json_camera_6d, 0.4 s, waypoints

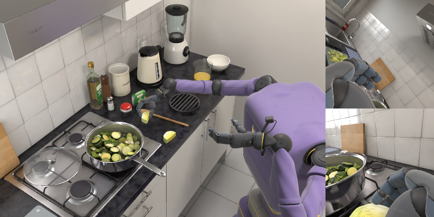R -91 32 1818, -18 98 -9, -98 -17 8, 31, tips 17 14 106, 26 61 106, 7 61 106. L 216 66 1263, -56 -45 69, 82 -41 39, 83, tips 17 11 104, 26 -92 107, 7 -92 107. Camera 2173, -1 -78 -62
{"right": {"position": [-0.091, 0.032, 1.818], "rotation": [-0.061, -0.105, -0.993, -0.983, -0.169, 0.078], "gripper": 0.031, "thumb": [0.017, 0.014, 0.106], "index": [0.026, 0.061, 0.106], "middle": [0.007, 0.061, 0.106]}, "left": {"position": [0.216, 0.066, 1.263], "rotation": [-0.105, -0.792, -0.601, 0.823, -0.409, 0.395], "gripper": 0.083, "thumb": [0.017, 0.011, 0.104], "index": [0.026, -0.092, 0.107], "middle": [0.007, -0.092, 0.107]}}

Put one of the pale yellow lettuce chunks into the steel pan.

{"right": {"position": [-0.101, 0.023, 1.798], "rotation": [-0.061, -0.102, -0.993, -0.982, -0.174, 0.078], "gripper": 0.016, "thumb": [0.017, 0.023, 0.105], "index": [0.026, 0.054, 0.105], "middle": [0.007, 0.057, 0.106]}, "left": {"position": [0.216, 0.065, 1.264], "rotation": [-0.102, -0.792, -0.602, 0.823, -0.407, 0.396], "gripper": 0.083, "thumb": [0.017, 0.011, 0.104], "index": [0.026, -0.092, 0.107], "middle": [0.007, -0.092, 0.107]}}
